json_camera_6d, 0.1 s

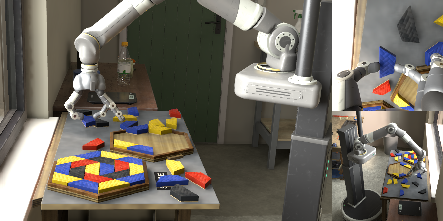R -280 30 1871, -5 96 28, 94 -5 35, 33, tips 0 -30 158, 30 115 165, 0 26 160, -30 115 165. Base. Camera 1465, 5 -96 -28
{"arm": {"position": [-0.280, 0.030, 1.871], "rotation": [-0.345, -0.278, 0.897, 0.937, -0.050, 0.345], "gripper": 0.033, "thumb": [0.000, -0.030, 0.158], "index": [0.030, 0.115, 0.165], "middle": [0.000, 0.026, 0.160], "ring": [-0.030, 0.115, 0.165]}, "base": [0.000, 0.000, 0.000]}

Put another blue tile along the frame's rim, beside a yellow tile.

{"arm": {"position": [-0.237, 0.020, 1.864], "rotation": [-0.442, -0.269, 0.856, 0.896, -0.084, 0.436], "gripper": 0.030, "thumb": [0.000, -0.029, 0.157], "index": [0.030, 0.115, 0.165], "middle": [0.000, 0.024, 0.159], "ring": [-0.030, 0.115, 0.165]}, "base": [0.000, 0.000, 0.000]}
